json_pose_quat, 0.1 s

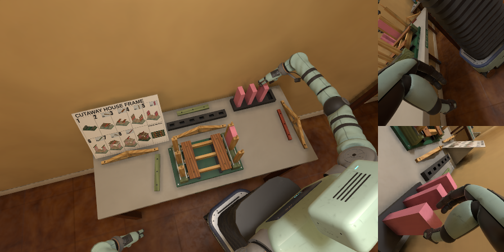R 556 -453 174, 19 -7 -98, 35 94 0, 42, tips 13 12 105, 18 66 106, 4 66 106. L 319 533 65, 0 0 -100, 3 100 0, 31, tips 13 -17 105, 18 -61 106, 4 -61 105. Base. Camera 208 296 1175, 35 -23 -91, -58 -81 -2
{"right": {"position": [0.556, -0.453, 0.174], "rotation": [0.100, 0.179, 0.979, -0.019], "gripper": 0.042, "thumb": [0.013, 0.012, 0.105], "index": [0.018, 0.066, 0.106], "middle": [0.004, 0.066, 0.106]}, "left": {"position": [0.319, 0.533, 0.065], "rotation": [0.001, -0.014, -1.000, 0.001], "gripper": 0.031, "thumb": [0.013, -0.017, 0.105], "index": [0.018, -0.061, 0.106], "middle": [0.004, -0.061, 0.105]}, "base": [0.000, 0.000, 0.000]}

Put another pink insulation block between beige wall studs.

{"right": {"position": [0.556, -0.453, 0.149], "rotation": [0.099, 0.179, 0.979, -0.019], "index": [0.018, 0.067, 0.106]}, "left": {"position": [0.320, 0.533, 0.065], "index": [0.019, -0.062, 0.106]}}
